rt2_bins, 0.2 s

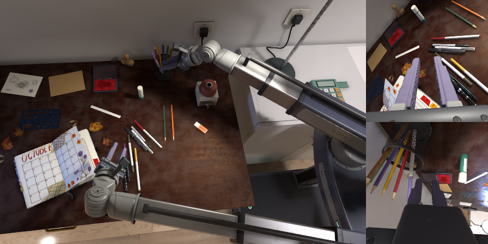R 666 -603 144, 65 -30 -70, 30 95 -12, 16. L 845 -253 164, -14 -78 -62, -77 48 -43, 24. Camera 716 17 991, -11 -39 -91, -99 11 7

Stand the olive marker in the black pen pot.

0 142 155 115 139 148 166 212 128 128 128 128 128 128 177
